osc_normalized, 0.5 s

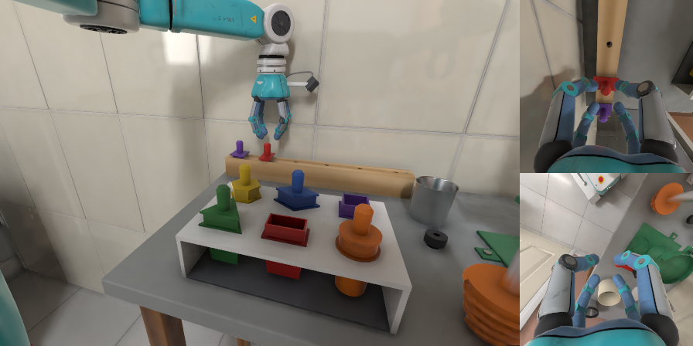R 411 -178 228, 1 1 -100, 99 16 1, 32, tips 0 -23 123, 23 0 123, 0 23 123, -23 0 123. L 554 430 117, 0 0 -100, -23 -97 0, 36, tips 0 25 123, 25 0 123, 0 -24 123, -25 0 123. Base. Head 44 23. Camera 144 65 245, 66 64 -39, 70 -72 0

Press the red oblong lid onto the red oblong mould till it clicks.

[0.000, 0.000, 0.000, 0.000, 0.000, 0.000, 0.47, 0.000, 0.000, 0.000, 0.000, 0.000, 0.000, 0.000, 0.000, 0.000, 0.000, 0.000, 0.000, -0.017, 0.028, -0.227, 0.000, 0.001, 0.015, 0.43, 0.000, 0.000, 0.000, 0.000, 0.000, 0.000, 0.000, 0.000, 0.000, 0.000, 0.000, 0.000, 0.000, 0.000, 0.000, 0.000, 0.000]
